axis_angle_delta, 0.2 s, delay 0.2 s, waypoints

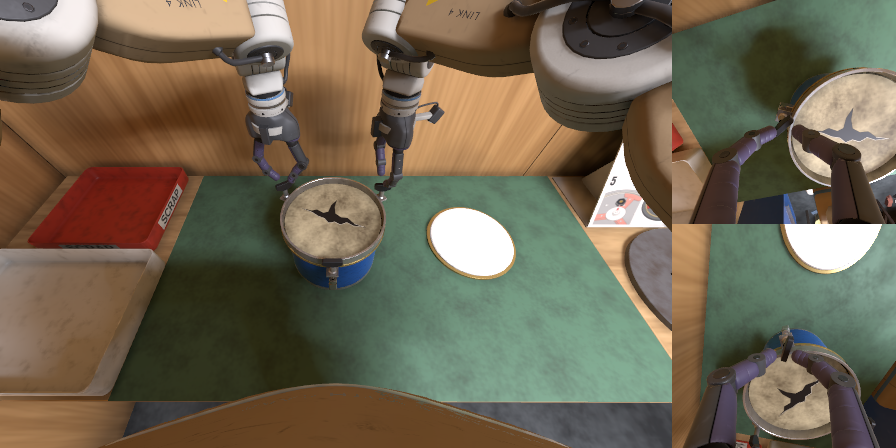R 501 -99 201, 0 0 -100, -97 -25 0, 17, tips 0 -17 146, 0 16 147. L 498 109 202, 0 0 -100, -21 -98 0, 17, tips 0 17 146, 0 -16 146. Base. Head 0 53. Camera 95 0 581, 59 0 -80, 0 -100 0

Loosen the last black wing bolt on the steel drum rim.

right position: 0.0 0.0 -1.9; rotation: -0.01 0.01 -1.00 13.4; gripper: 1.7; thumb: 0.0 0.0 0.0; index: 0.0 0.0 0.0
left position: -0.1 0.0 -0.9; rotation: 0.00 0.00 -1.00 42.7; gripper: 1.6; thumb: 0.0 -0.1 0.0; index: 0.0 -0.1 0.0
base: 0.0 0.0 0.0
head: 0.2 0.0
